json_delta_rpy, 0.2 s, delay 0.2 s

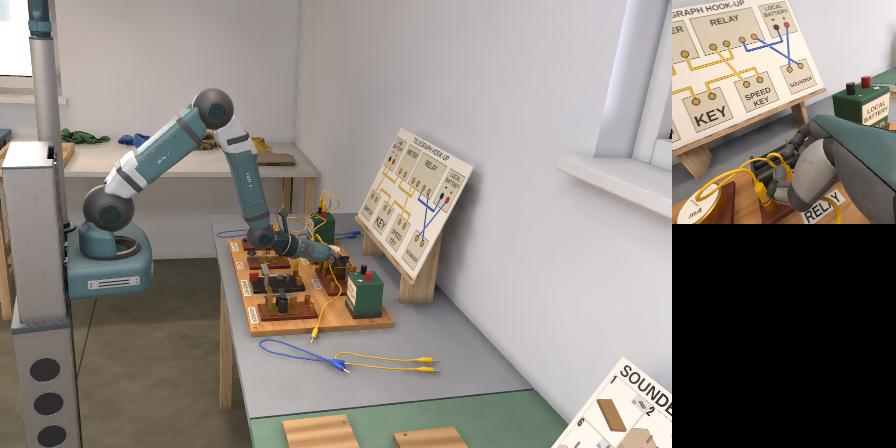R 647 30 89, 64 56 -53, 65 -76 0, 8, tips 17 31 107, 17 64 108, 6 44 74. Base. Camera 0 -1443 755, 39 86 -33, 92 -39 7

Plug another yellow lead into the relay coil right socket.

{"arm": {"grip": 0.03, "thumb": {"thumb_x": 0.2, "thumb_y": 4.5, "thumb_z": -0.1}, "index": {"index_x": 1.2, "index_y": -6.2, "index_z": 0.4}}}
